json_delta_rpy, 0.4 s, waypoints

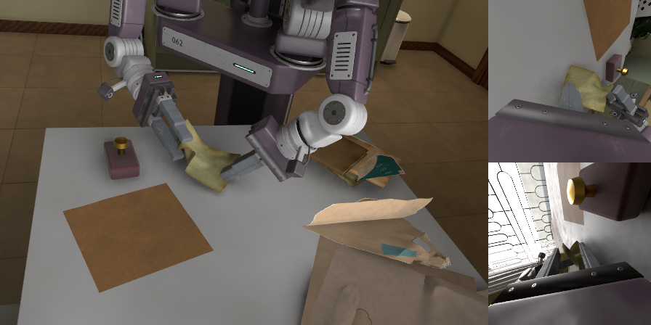R 480 139 57, 36 87 -32, -5 -33 -94, 46. L 446 235 17, 15 -65 -74, 17 -72 67, 0. Camera 1051 521 559, -73 -31 -61, -49 86 16

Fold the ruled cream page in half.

{"right": {"position": {"x": 7.6, "y": 5.9, "z": -2.1}, "rotation": {"roll": 0.9, "pitch": 0.5, "yaw": -2.6}}, "left": {"position": {"x": 0.1, "y": 0.4, "z": -2.8}, "rotation": {"roll": 0.3, "pitch": 0.2, "yaw": 0.0}}}
